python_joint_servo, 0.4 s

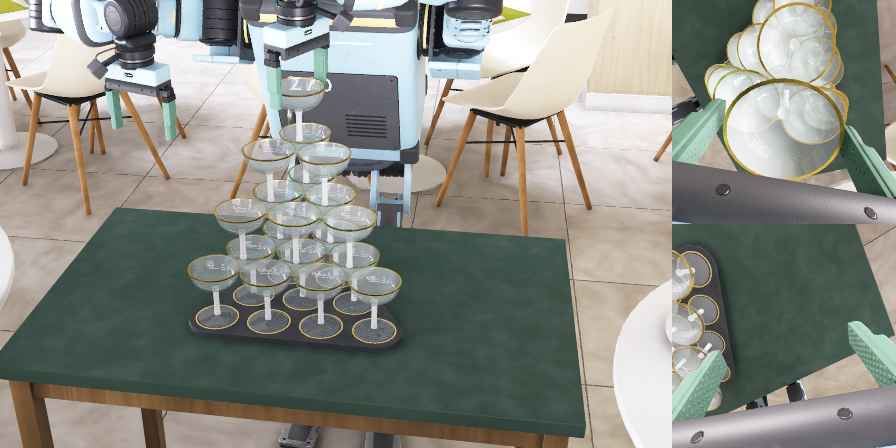R joints 137 64 -93 119 -76 98 -106, 422 -301 317, 1 0 -100, -30 -95 0, 110. L joints 146 10 -92 79 118 -98 131, 479 3 423, -2 0 -100, 87 -50 -1, 100. Torso joints 404. Base. Camera 1907 310 960, -87 -15 -48, -17 99 -1
right.servo_j([2.387, 1.110, -1.629, 2.081, -1.319, 1.711, -1.852])
right.gripper.move(0.110)
left.servo_j([2.540, 0.171, -1.609, 1.379, 2.064, -1.713, 2.284])
left.gripper.move(0.100)
torso.move(0.404)
base.move(0.000, 0.000, 0.000)

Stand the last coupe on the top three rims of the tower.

right.servo_j([2.387, 1.107, -1.629, 2.080, -1.319, 1.711, -1.849])
left.servo_j([2.574, 0.190, -1.572, 1.337, 2.081, -1.787, 2.220])
